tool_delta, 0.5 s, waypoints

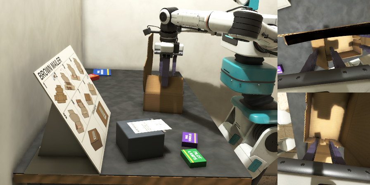R 147 351 1332, 0 100 -1, -99 0 13, 42. L 120 308 1141, 2 99 13, 13 -13 98, 46. Camera 1282, 1 30 95, 100 -4 0

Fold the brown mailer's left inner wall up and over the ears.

R497502517500499500501 L502518533507500500499
